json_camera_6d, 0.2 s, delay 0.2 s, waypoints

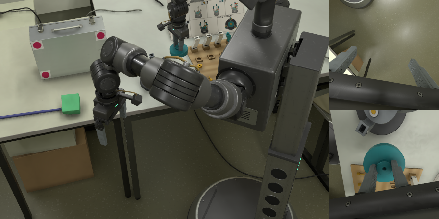R 65 -299 2138, 4 70 71, -56 -58 60, 31. L -155 54 1371, 3 70 71, -42 66 -63, 110. Base. Camera 1494, -3 -70 -71
{"right": {"position": [0.065, -0.299, 2.138], "rotation": [-0.830, 0.417, -0.370, -0.557, -0.578, 0.597], "gripper": 0.031}, "left": {"position": [-0.155, 0.054, 1.371], "rotation": [0.907, 0.280, -0.315, -0.420, 0.657, -0.626], "gripper": 0.110}, "base": [0.000, 0.000, 0.000]}

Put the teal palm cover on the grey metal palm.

{"right": {"position": [-0.025, -0.275, 2.105], "rotation": [-0.773, 0.464, -0.432, -0.634, -0.541, 0.553], "gripper": 0.000}, "left": {"position": [-0.155, 0.053, 1.371], "rotation": [0.907, 0.281, -0.315, -0.421, 0.657, -0.625], "gripper": 0.110}, "base": [0.000, 0.000, 0.000]}
